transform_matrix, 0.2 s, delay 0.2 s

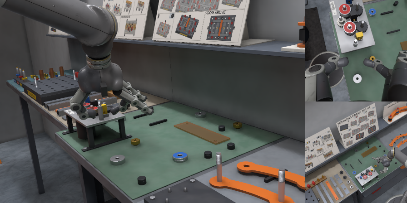R 488 -81 110, 29 35 -89, 79 -62 1, 39, tips 0 -32 158, 30 122 160, 0 30 161, -30 124 157. Base. Camera -133 -750 388, 76 60 -27, 60 -80 -9
matrix: 0.549 0.785 0.287 0.488 0.701 -0.619 0.354 -0.081 0.456 0.007 -0.890 0.110; gripper: 0.039; thumb: 0.000 -0.032 0.158; index: 0.030 0.122 0.160; middle: 0.000 0.030 0.161; ring: -0.030 0.124 0.157
base: 0.000 0.000 0.000

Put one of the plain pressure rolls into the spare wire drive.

matrix: 0.608 0.765 0.212 0.448 0.723 -0.644 0.249 -0.142 0.327 0.002 -0.945 0.063; index: 0.030 0.126 0.156
